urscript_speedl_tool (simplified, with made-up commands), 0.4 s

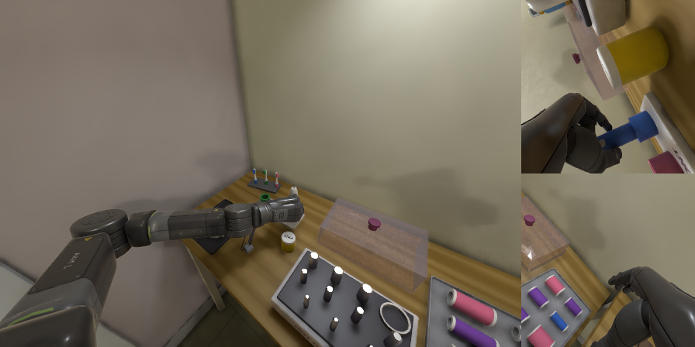R 464 242 30, 0 100 0, 41 0 91, 96, tips 15 -12 123, 21 106 124, 4 106 125, -13 107 122, -28 104 102. L 81 417 435, 34 33 88, -93 0 36, 16, tips 15 -26 125, 15 -67 126, 7 -45 62, -10 -42 56, -22 -42 51. Base. Head 24 25. Camera 500, -4 55 83, 100 7 0

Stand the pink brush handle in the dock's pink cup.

right: speedl(in_tool([0.000, 0.002, 0.001, 0.00, 0.00, 0.00]), a=5)
right: rq_move(0)
right: set_thumb([0.000, 0.000, 0.000])
right: set_index([0.000, 0.000, 0.000])
right: set_middle([0.000, 0.000, 0.000])
right: set_ring([0.000, 0.000, 0.000])
right: set_little([0.000, 0.000, 0.000])
left: speedl(in_tool([-0.012, 0.012, -0.106, -0.10, 0.17, 0.11]), a=5)
left: rq_move(210)
left: set_thumb([0.000, 0.004, 0.000])
left: set_index([0.000, 0.000, 0.000])
left: set_middle([0.000, 0.003, 0.019])
left: set_ring([0.002, 0.007, 0.017])
left: set_little([0.001, 0.005, 0.012])
set_base([0.000, 0.000, 0.000])
set_head([0.00, 0.00])
